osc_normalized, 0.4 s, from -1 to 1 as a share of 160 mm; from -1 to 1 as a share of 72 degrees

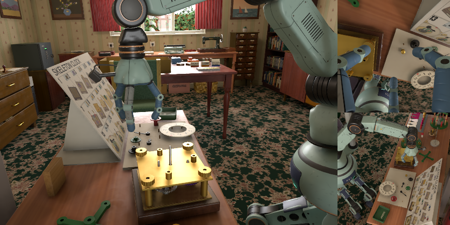R 469 308 149, 0 0 -100, 23 -97 0, 84, tips 0 -56 147, 41 23 147, -42 24 147. Base. Camera 200 816 360, 32 -89 -33, -94 -33 -2

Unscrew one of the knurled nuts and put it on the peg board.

[-0.184, 0.302, -0.097, -0.001, 0.002, -0.569, 0.29, 0.000, 0.085, 0.000, -0.081, -0.044, 0.001, 0.081, -0.045, 0.001, 0.000, 0.000, 0.000]
